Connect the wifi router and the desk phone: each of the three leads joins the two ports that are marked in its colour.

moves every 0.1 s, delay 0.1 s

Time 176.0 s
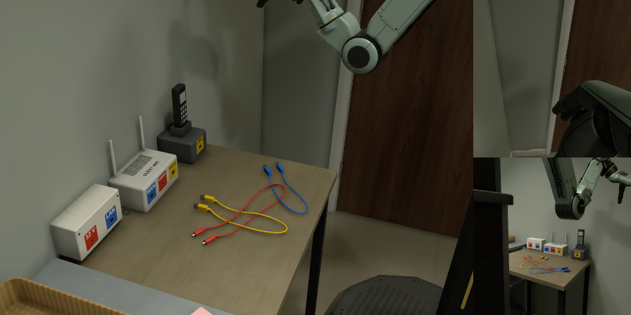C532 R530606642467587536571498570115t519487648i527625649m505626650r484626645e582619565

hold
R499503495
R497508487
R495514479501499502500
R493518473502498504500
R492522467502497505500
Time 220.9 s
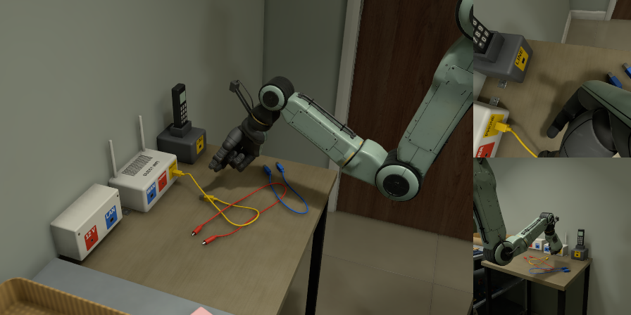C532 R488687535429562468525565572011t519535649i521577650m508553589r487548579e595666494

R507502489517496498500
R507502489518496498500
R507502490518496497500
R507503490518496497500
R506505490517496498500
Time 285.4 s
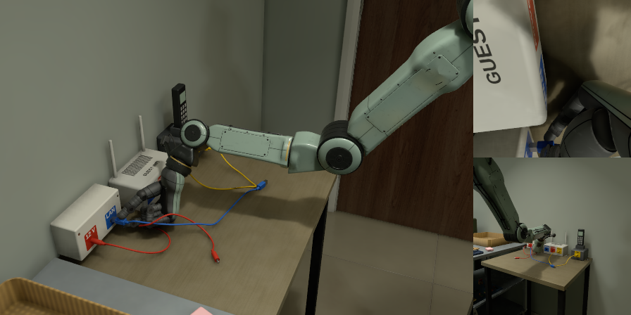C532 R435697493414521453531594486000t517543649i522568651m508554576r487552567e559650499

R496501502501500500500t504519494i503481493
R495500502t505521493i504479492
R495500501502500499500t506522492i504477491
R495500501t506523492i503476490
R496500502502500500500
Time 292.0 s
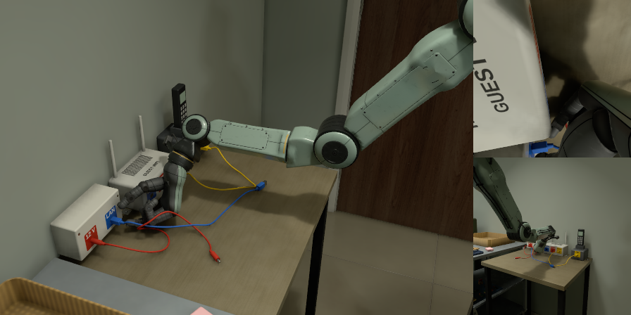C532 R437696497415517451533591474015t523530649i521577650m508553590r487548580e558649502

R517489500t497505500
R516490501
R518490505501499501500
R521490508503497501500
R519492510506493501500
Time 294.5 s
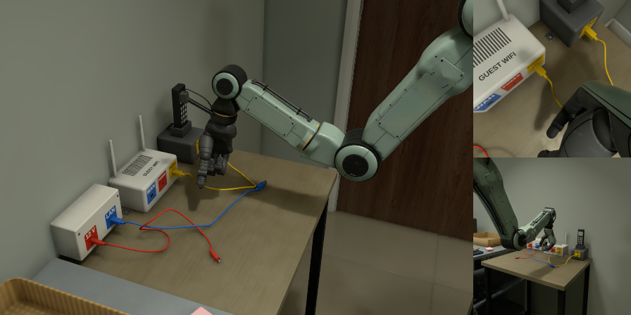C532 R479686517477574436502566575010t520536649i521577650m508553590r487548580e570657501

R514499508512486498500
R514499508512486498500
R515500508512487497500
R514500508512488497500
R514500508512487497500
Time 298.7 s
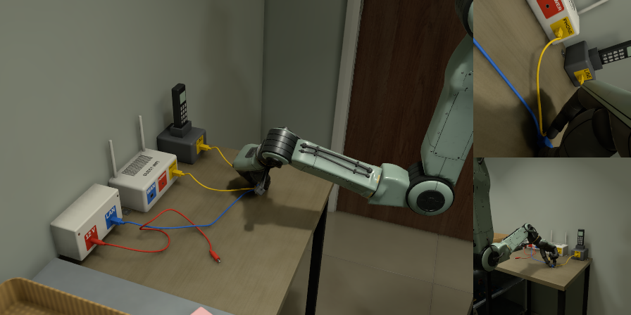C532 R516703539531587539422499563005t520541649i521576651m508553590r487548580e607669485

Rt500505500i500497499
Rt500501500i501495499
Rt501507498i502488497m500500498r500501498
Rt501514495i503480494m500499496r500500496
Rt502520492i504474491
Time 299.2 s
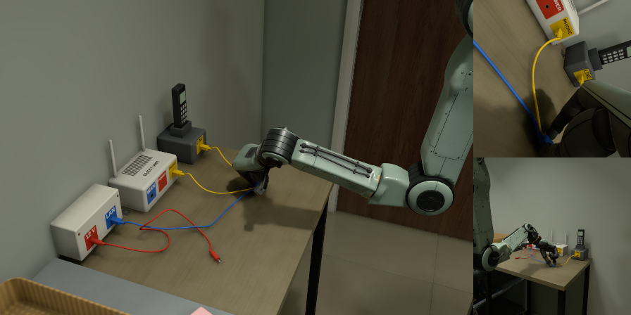C532 R516703539531587539422499563000t520545649i521574651m507553590r487548580e607669485

Rm501500496r500500496
Rm501500496r500500496
Rm500500496
R502502499m500500496r500500497
Rm500500496r500501497
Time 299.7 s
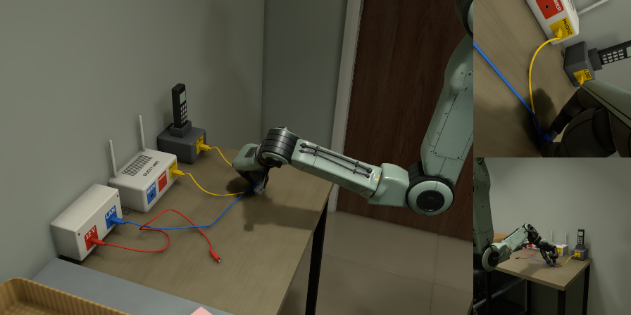C532 R516703540531587539422499563000t520548648i521573651m508553584r487548574e607669485

hold
R501499500m500500496r500501497
R501496500
R501492500
R501488500i504477491m500501498r500502499
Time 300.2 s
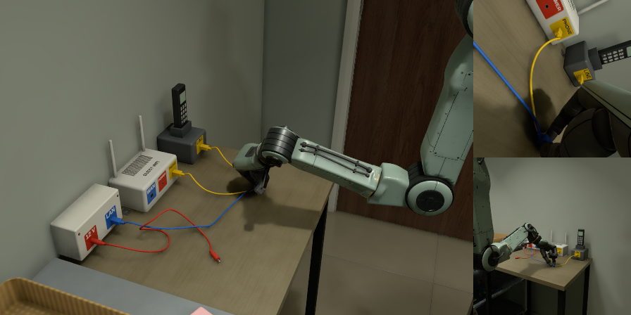C532 R516703539531587539422500563000t520547648i521571651m508553578r487549569e607669485

R500486500
R499486500
R500492500
R500497500
hold
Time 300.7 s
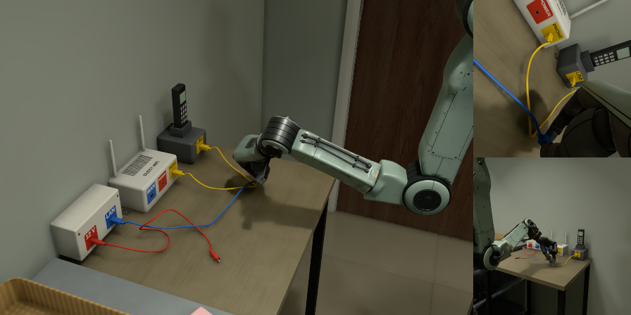C532 R516696539531587539422500563000t520546648i521571651m508554576r487551568e605669486

hold
hold
R500501500e501497500
Re502493500
Re503489499
R500500500e503489499
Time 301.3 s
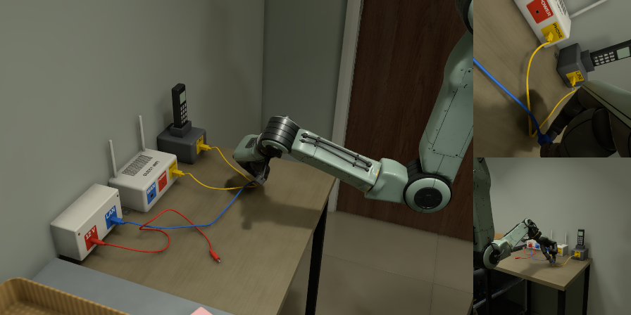C532 R516696539532587539422500563000t520546648i521571651m508554576r487551568e606667486

R500500500e502492500
hold
hold
hold
hold
R500496499500497500500
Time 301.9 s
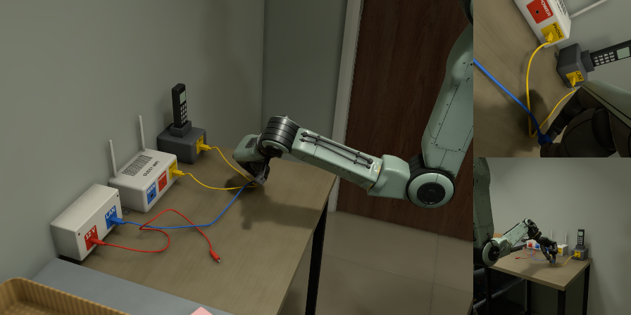C532 R516696539532587539422500563000t520546648i521571651m508554576r487551568e606664485

R499493499500493501500
R499494499500490501500
R499496499500487500500
R498497498500484500500
R497497498500483500500
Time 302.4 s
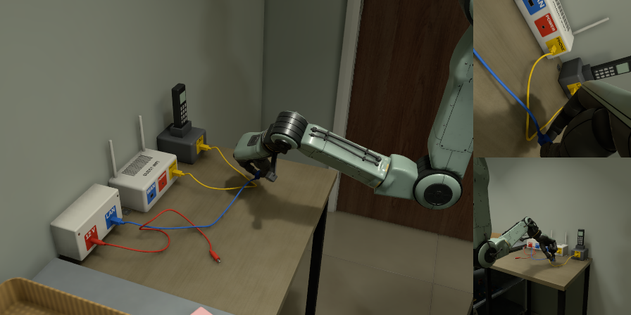C532 R515694539524587544412500548000t520546648i521571651m508554576r487551568e610664485

R497497498500482500500
R498498498500482500500
R497499498500482500500
R496498498500482500500
R496498498500482501500
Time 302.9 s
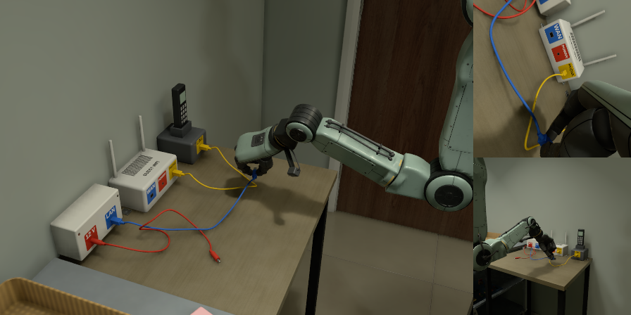C532 R513693538508587549401500515000t520546648i521571651m508554576r487551568e617664483

R496499498499482501500
R495499499499482500500
R495499499500482500500
R494500498500482500500
R494500498500482500500
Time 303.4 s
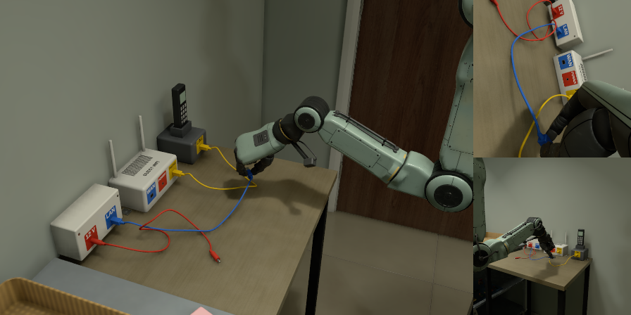C532 R510692537492587549401500484000t520546648i521571651m508554576r487551568e618664483

R494500498500482500500
R494500498500482500500
R493500498500482500500
R493500498499482500500
R493500499499482500500
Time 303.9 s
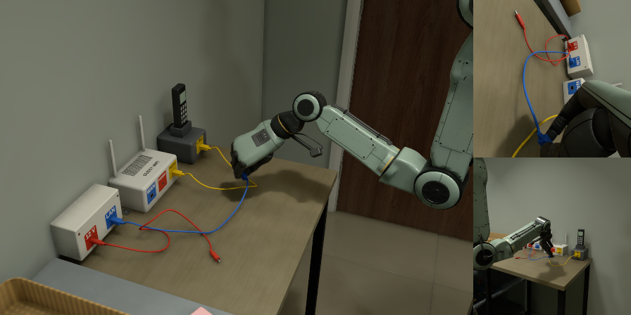C532 R505692535474586543414500448000t520546648i521571651m508554576r487551568e614664485

R493501499500482500500
R492501498500482500500
R492501499500482500500
R492501498500482499500
R492501498499482499500
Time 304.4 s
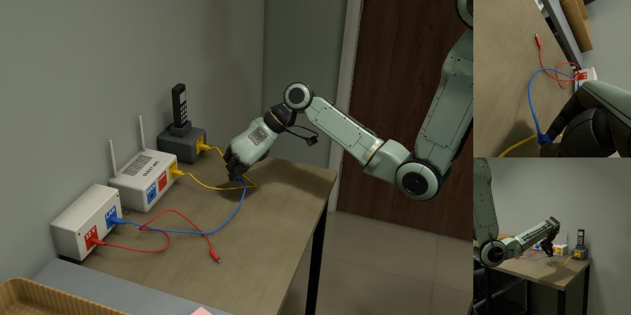C532 R500692534461586532437500422000t520546648i521571651m508554576r487551568e605663492

R492501499499482500500
R492502499500482500500
R491502499500482500500
R491502499500482500500
R492502499500482499500
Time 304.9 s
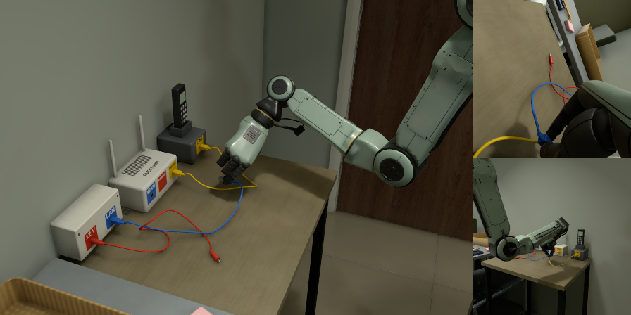C532 R495693532452586516468500405000t520546648i521571651m508554576r487551568e595661501

R491502498500482499500
R491503498500482500500
R491503498500482500500
R491503499500482499500
R491502499500482499500
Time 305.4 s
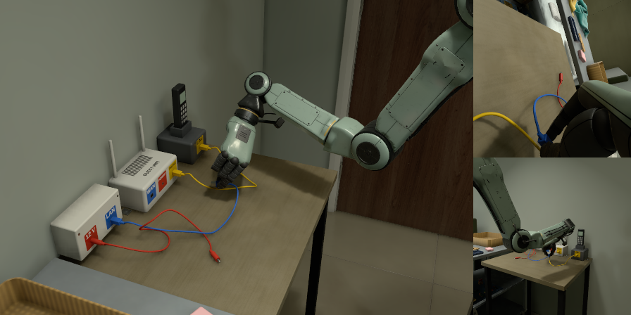C532 R490695531450586499503500400000t520546648i521571651m508554576r487551568e583655509

R492502499500482500500
R492503499500482500500
R491503498500482499500
R490503498500483499500
R489505498500484500500
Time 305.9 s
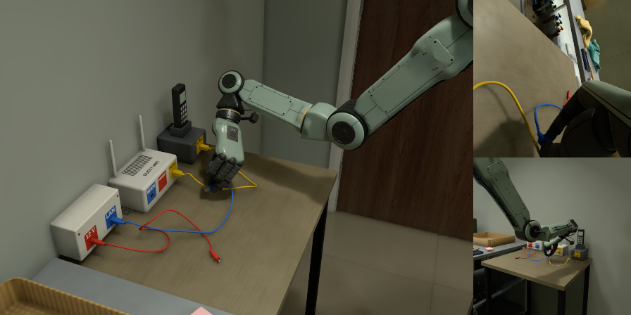C532 R485697529453587481537500407000t520546648i521571651m508554576r487551568e568646517

R488506496500486500500
R486509494501491500500
R484512494501496500500
R488511495
R493508496500500500500
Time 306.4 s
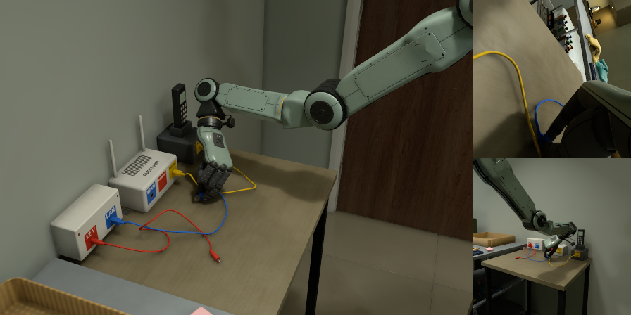C532 R479701527458587473553500415000t520546648i521571651m508554576r487551568e555635521

R498504498500500500500
hold
R500500500
hold
Rr499500499
Rt501512495i503484494m500500502r500499502
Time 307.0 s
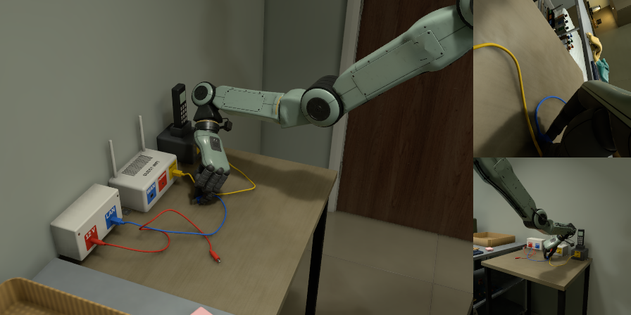C532 R477703525458587473553500416000t520546648i521571651m508554576r487551568e553633522

R500499500t500499499i501496498m500499505r500498507
Rt500491500i500505499m500499511r500499509
R500497500t500490501i499506500m500499507r500499507
R501488501501501499500t500491501i499507500r500499506
R502480501501503497500t500496500i499503500m499500503
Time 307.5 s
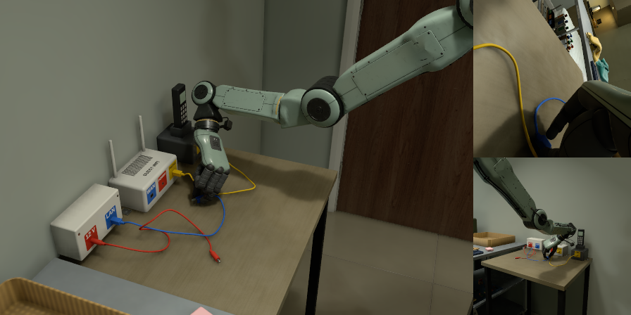C532 R477702526458587473553500415007t520537648i521575650m508553585r486549577e553633521

R502483500502507495500t500499500
R502490499504511492500t500501500
R501493498505514491500m500500502
R500495498505515491500m500500502
R500496499504515491500i500499500
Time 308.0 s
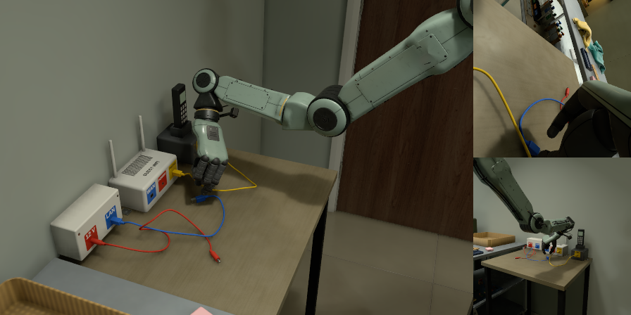C532 R478695526464592485539500408010t520535649i521577650m508552588r487549580e556638518

R500496500504515491500
R501497499504515492500
R501497499504515492500
R500496499504516492500
R500497500504516493500
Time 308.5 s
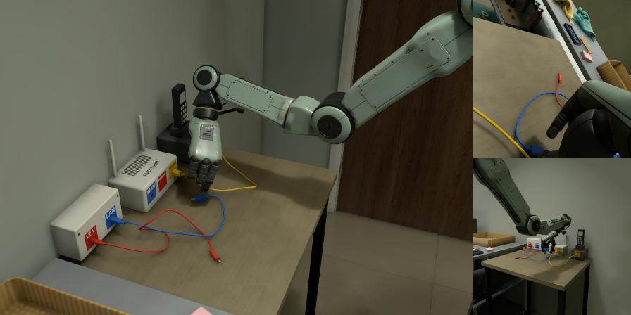C532 R479693526480598503508504400010t520536649i521577650m508552589r487549580e558640515

R500498500503516494500
R500497500503517494500
R500496500503517494500
R501497500503516494500
R501498500503516495500
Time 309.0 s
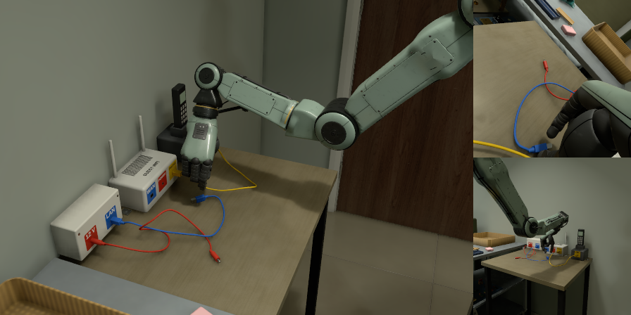C532 R480692527494599512480511403010t520536649i521577650m508552589r487549580e560643512

R501498500502517495500
R501498500502518496500
R500498501502517496500
R501498501502517496500
R501498501502517497500
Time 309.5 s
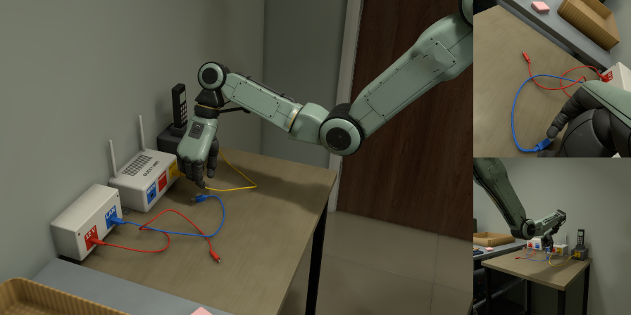C532 R481691527509598516448519416010t520536649i521577650m508552589r487549580e562645510

R501499501501518498500
R501498501501518498500
R502499502501518498500
R501499502501518499500
R502499501500518499500
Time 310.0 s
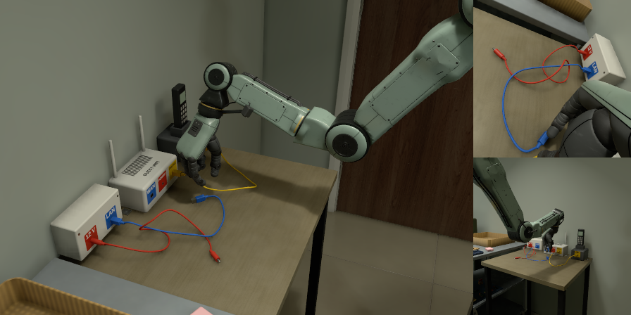C532 R482690528519597513424523439010t520536649i521577650m508552589r487549580e566648507

R502499501500517499500
R502498502500517500500
R502499502500518501500
R503500502500518501500
R502499502499518501500
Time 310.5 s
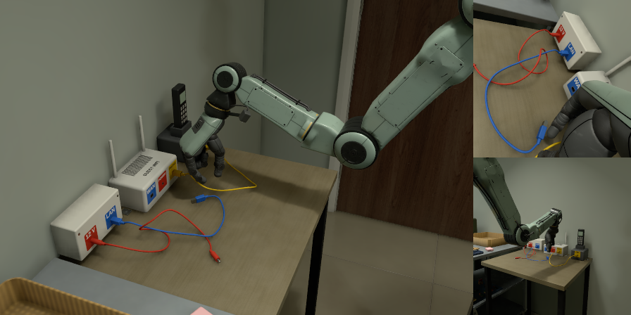C532 R483689529522597505408523469010t520536649i521577650m508552589r487549580e570651505

R502499502499518502500
R503499502499517502500
R503500501498517502500
R503500502498517503500
R503500502498517504500
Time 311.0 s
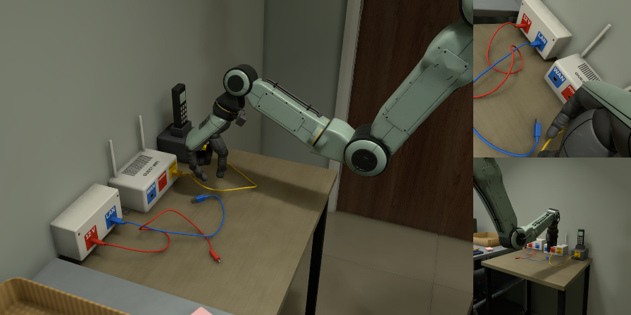C532 R484689529519598495402519501010t520536649i521577650m508552589r487549580e576654502

R503500502498518504500
R504500502497517504500
R504500502497517505500
R504501502497517506500
R504501501497516506500
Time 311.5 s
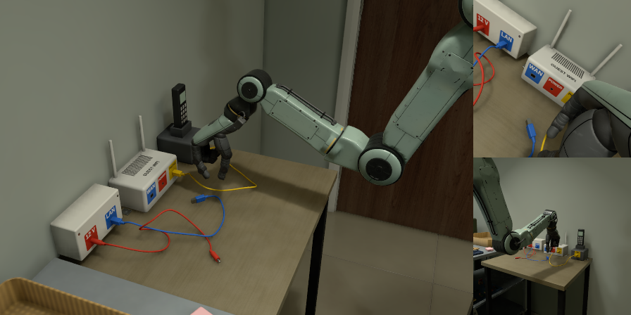C532 R486689530507599485406511533010t520536649i521577650m508552589r487549580e584658499

R504501501496516506500
R503501501496516507500
R504501502496516507500
R505502501496516507500
R504502501495515508500
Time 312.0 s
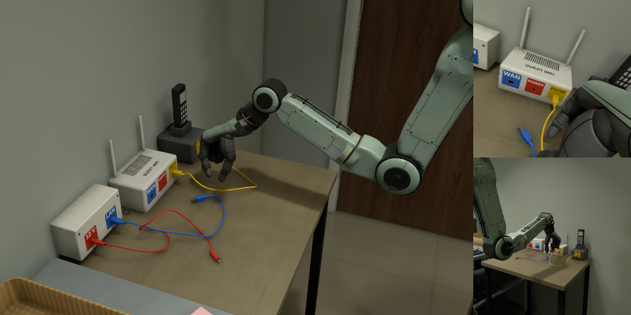C532 R487689530489597478420504560010t520536649i521577650m508552589r487549580e593661494

R504502501495515508500
R504502501495515509500
R504503501495515509500
R504503501494514510500
R504503501494513510500
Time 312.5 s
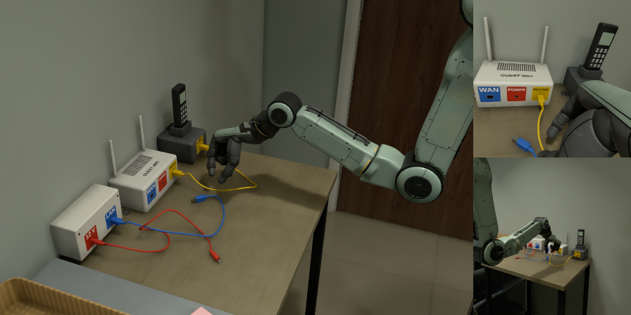C532 R488690531466591475440499580010t520536649i521577650m508552589r487549580e603663489

R504505501494513510500
R504505501495512509500
R504506501495510508500
R503507500496508507500
R503511501498505504500
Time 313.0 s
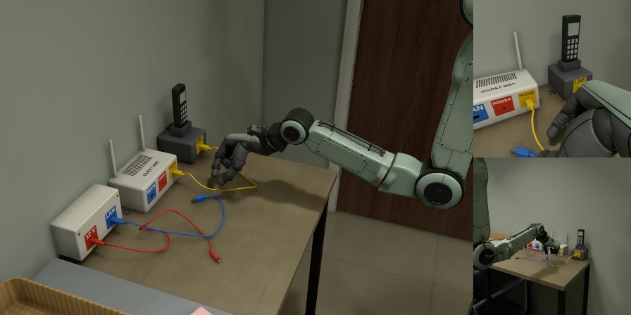C532 R489692531446580476459500591010t520536649i521577650m508552589r487549580e613664485

R502513501
R501509501
hold
hold
hold
R493501497500497500500
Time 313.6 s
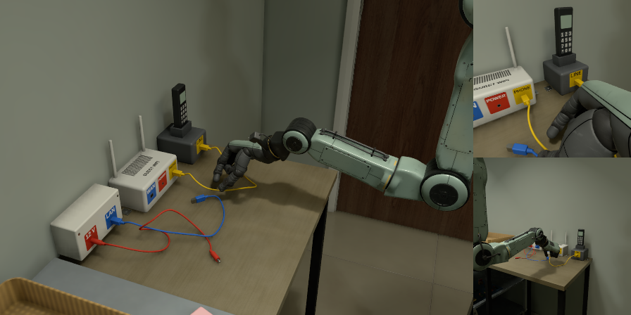C532 R490697532443579476462500592010t520536649i521577650m508552589r487549580e616664484

R485504495500495500500
R480508493500496500500
R480511492500497500500
R484511493
R489511495
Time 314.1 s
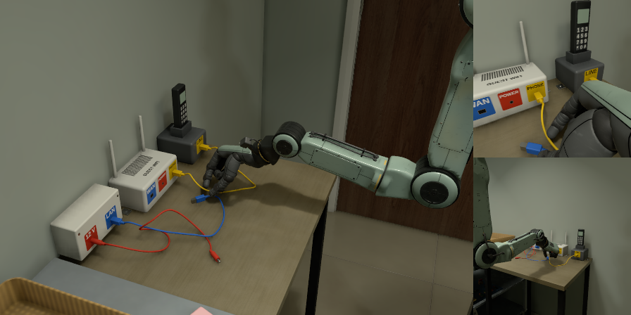C532 R482700529445579473456500590010t520536649i521577650m508552589r487549580e610664486

R493510497
R496507498
R499504499
hold
hold
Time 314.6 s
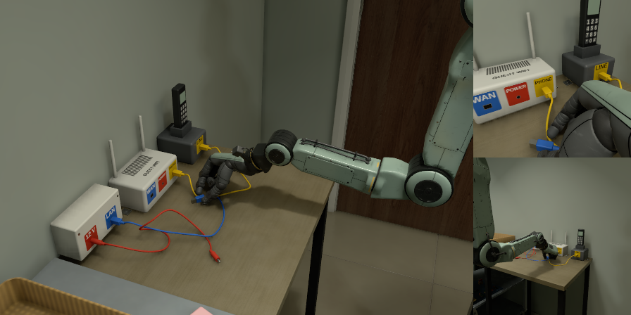C532 R479704527445579473456500590010t520536649i521577650m508552589r487549580e608664487

Rt499503500i500497500
R500502500t499504500i500496500
Rt499505500i500495500
Rt499505500i501495500
Rt499505500i501494500
Rt499505500i501494500
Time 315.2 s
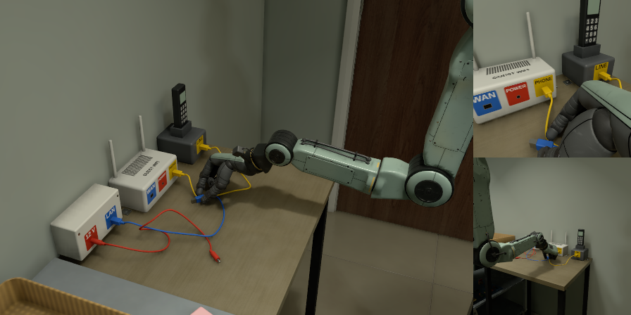C532 R479704527445579473456500590003t521540649i521573651m508552589r487549580e607664487

Rt499506500i501493500
Rt499501499i501492499
Rt499507498i501491498r500500499
Rt499516495i502483494m500500497r500500497
Rt501524492i504477491m500500496r500500496
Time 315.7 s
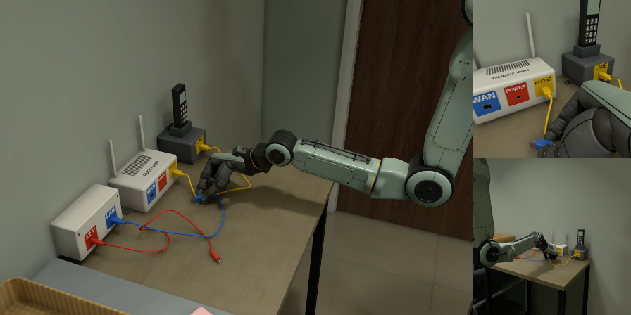C532 R479704527444579473456500590000t521542649i522569651m508552589r487549579e607664487

Rt501524491i505476490
Rm500500496r500500497
Rt501523492m500500496r500500497
R501501500i492480491r500500497
Ri489482492m500500496r500501497
